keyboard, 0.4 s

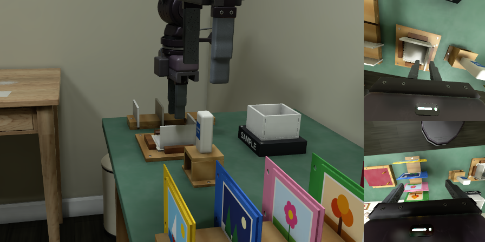R 30 99 544, 0 100 0, -25 0 97, 110. L -4 260 874, 0 100 1, 37 1 -93, 26. Base. Camera 355, 1 31 95, 100 -3 0

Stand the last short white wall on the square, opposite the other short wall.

L> a31 r7 w53 q26
